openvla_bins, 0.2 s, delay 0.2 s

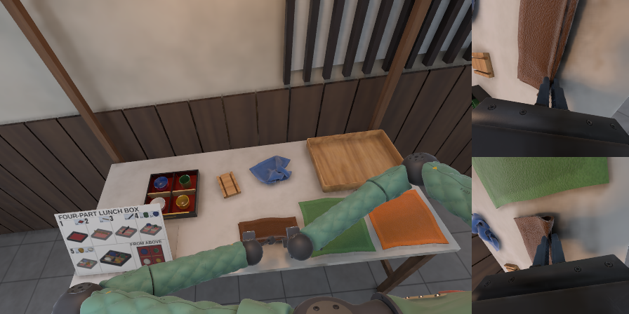R 231 345 1077, 6 17 98, 11 98 -18, 7. L 61 365 1084, 5 17 98, 12 98 -18, 6. Base. Camera 1878, -10 -66 -74

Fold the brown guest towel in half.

128 128 127 128 128 128 66 128 128 128 128 128 128 56 128 128 128
